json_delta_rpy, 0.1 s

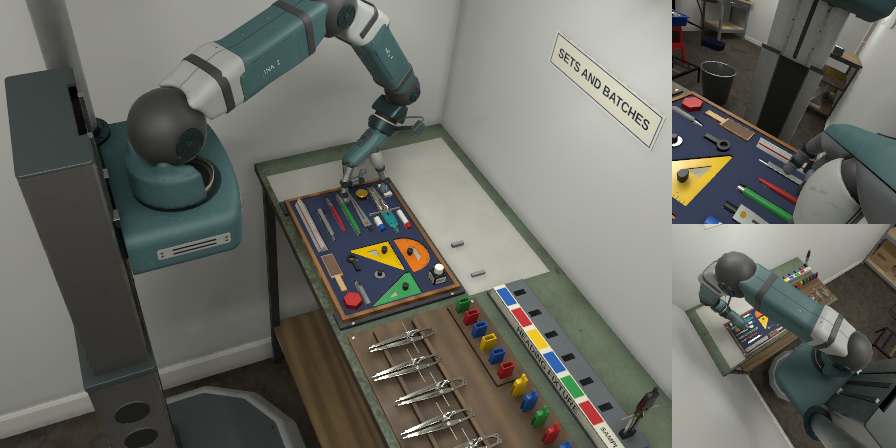R 471 153 908, 1 -33 -94, -100 0 -1, 49, tips 16 4 123, 15 91 125, 7 44 73. Base. Camera -33 -840 1893, 29 66 -70, 93 -38 3

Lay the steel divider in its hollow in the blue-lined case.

{"arm": {"position": {"x": 1.9, "y": 2.1, "z": 19.3}, "rotation": {"roll": 0.0, "pitch": -0.8, "yaw": 0.1}, "grip": 0.55}}
